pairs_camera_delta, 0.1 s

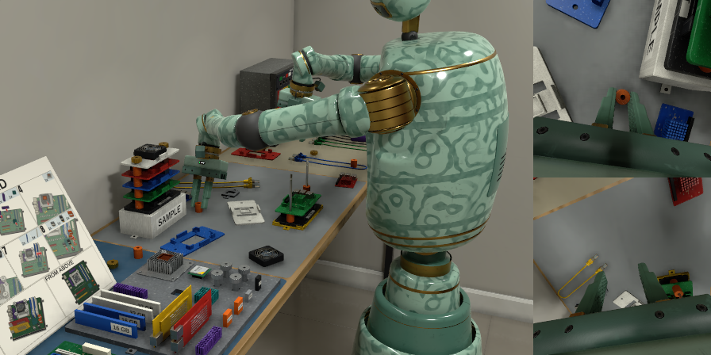R 76 -122 1910, -15 90 40, 88 30 -36, 47. L -178 69 1786, -16 99 -3, -92 -14 37, 19. Base. Camera 698, 1 -94 -34

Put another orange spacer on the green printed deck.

R: position x=+0 y=+0 z=+0 rotation rx=+0.0 ry=+0.0 rz=+0.0 | L: position x=+1 y=-16 z=-2 rotation rx=+0.1 ry=+0.0 rz=+0.1 grip=-5 | base forward=+0 left=+0 turn_left=+0.0
